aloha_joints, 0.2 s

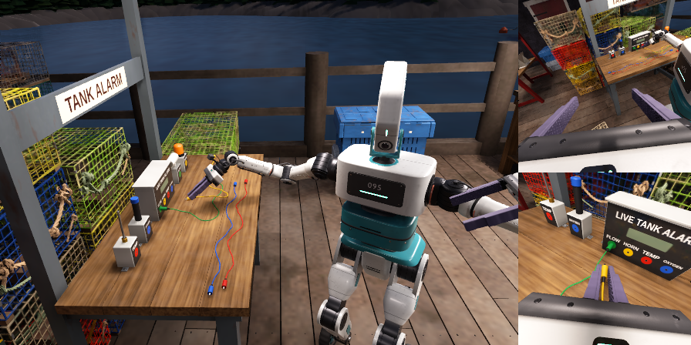R joints -41 47 77 93 -115 62 -9, 287 -799 89, 67 -45 -59, -56 -83 0, 15. L joints 84 69 -24 90 -51 97 -29, 409 294 420, 35 -81 -47, -93 -34 -10, 128. Torso joints 293. Base. Camera 1314 331 912, -73 -52 -43, -57 82 -4
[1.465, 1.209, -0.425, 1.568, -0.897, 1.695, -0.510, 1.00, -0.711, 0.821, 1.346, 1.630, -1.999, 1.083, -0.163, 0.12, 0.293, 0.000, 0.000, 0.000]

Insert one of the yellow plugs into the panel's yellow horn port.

[1.465, 1.209, -0.425, 1.569, -0.897, 1.695, -0.510, 1.00, -0.679, 0.857, 1.261, 1.612, -2.200, 1.031, 0.064, 0.00, 0.293, 0.000, 0.000, 0.000]
